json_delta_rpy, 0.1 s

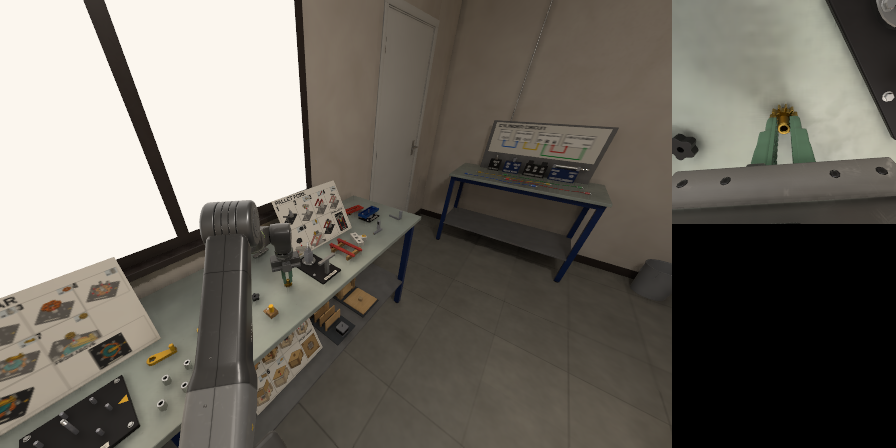R 558 -431 36, 0 0 -100, -42 -91 0, 13. Base. Camera -103 -66 712, 62 -61 -49, -70 -72 0

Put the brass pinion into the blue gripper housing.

{"arm": {"position": {"x": 0.8, "y": 9.7, "z": 12.4}, "rotation": {"roll": 0.0, "pitch": 0.0, "yaw": 0.7}, "grip": 0.00}}
